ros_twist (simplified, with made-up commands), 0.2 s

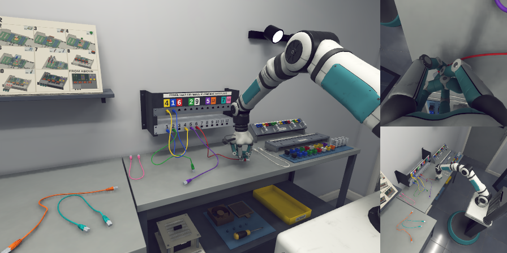R 676 -147 897, -9 -8 -99, 65 -76 0, 10, tips 0 -1 135, -14 5 115, 7 14 140, -8 21 143, 21 7 90. Base. Camera -11 447 1308, 87 -40 -27, -41 -91 2

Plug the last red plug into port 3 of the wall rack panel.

twist: {linear: {x: -0.009, y: 0.013, z: 0.096}, angular: {x: 0.06, y: -0.23, z: -0.13}}
gripper: {position: 0.000}
thumb: {thumb_x: 0.000, thumb_y: 0.000, thumb_z: 0.000}
index: {index_x: 0.000, index_y: 0.000, index_z: 0.000}
middle: {middle_x: 0.000, middle_y: 0.000, middle_z: 0.000}
ring: {ring_x: 0.000, ring_y: 0.000, ring_z: 0.000}
little: {little_x: 0.000, little_y: 0.000, little_z: 0.000}
cmd_vel: {linear: {x: 0.000, y: 0.000}, angular: {z: 0.00}}
